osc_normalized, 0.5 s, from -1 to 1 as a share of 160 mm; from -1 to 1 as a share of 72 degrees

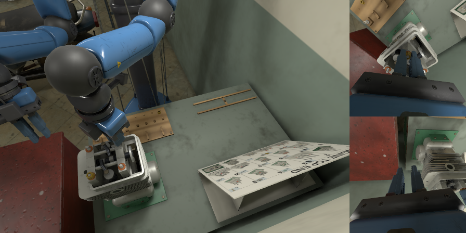R 526 -257 275, 39 16 -91, -39 92 0, 20. L 581 -44 302, 0 0 -100, 66 75 0, 12. Base. Camera 803 72 714, -54 9 -84, 15 99 1

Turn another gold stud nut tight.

[0.000, 0.000, 0.000, 0.000, 0.000, 0.000, 0.58, 0.000, -0.002, -0.001, 0.003, 0.002, -0.790, 0.84, 0.000, 0.000, 0.000]
